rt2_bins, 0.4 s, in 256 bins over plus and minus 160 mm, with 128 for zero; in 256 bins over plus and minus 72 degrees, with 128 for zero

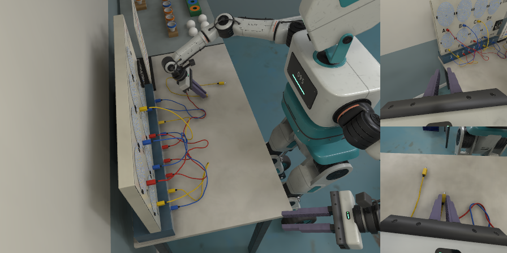R 432 -335 20, -56 10 -82, 18 98 0, 12. L 354 433 306, 81 -30 -50, -34 -94 0, 24. Base. Camera 597 626 1087, -5 -59 -81, -98 18 -8

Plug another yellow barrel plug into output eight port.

0 128 128 151 128 127 121 255 128 128 128 128 128 128 207 128 128 128
